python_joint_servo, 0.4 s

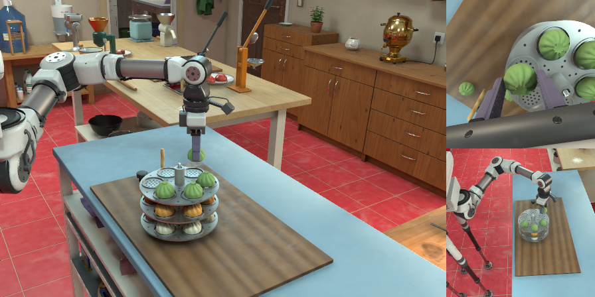R joints -52 107 83 103 72 93 -15, 726 -14 204, 0 -1 -100, -61 -79 0, 47. Torso joints 658. Base. Camera 68 -922 706, 58 71 -40, 78 -62 4
arm.servo_j([-0.911, 1.867, 1.445, 1.791, 1.252, 1.617, -0.255])
arm.gripper.move(0.047)
torso.move(0.658)
base.move(0.000, 0.000, 0.000)

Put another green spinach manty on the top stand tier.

arm.servo_j([-0.932, 1.867, 1.439, 1.817, 1.244, 1.618, -0.263])
arm.gripper.move(0.044)
